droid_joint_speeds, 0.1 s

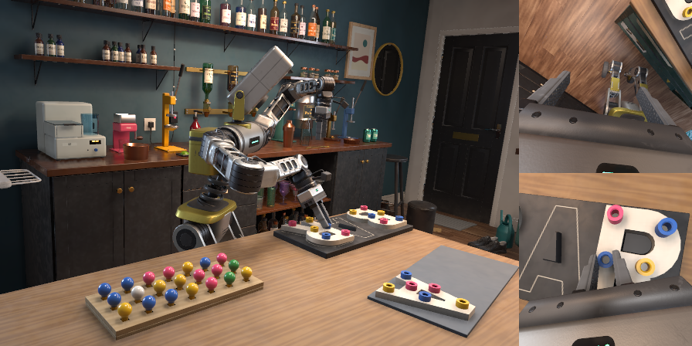R joints 80 52 -89 132 -134 89 89, 431 -186 55, 56 -9 -82, -15 -99 1, 24. L joints -16 126 48 115 -47 97 -132, 314 254 284, 0 0 -100, 0 -100 0, 110. Torso joints 374. Base. Camera 619 -1512 473, -30 93 -20, 95 31 6

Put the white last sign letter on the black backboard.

[-0.07, -0.01, -0.04, -0.03, -0.09, -0.05, 0.01, 0.89, -0.02, 0.01, 0.00, -0.01, 0.00, -0.01, -0.01, 0.00, 0.000, 0.000, 0.000, 0.00]
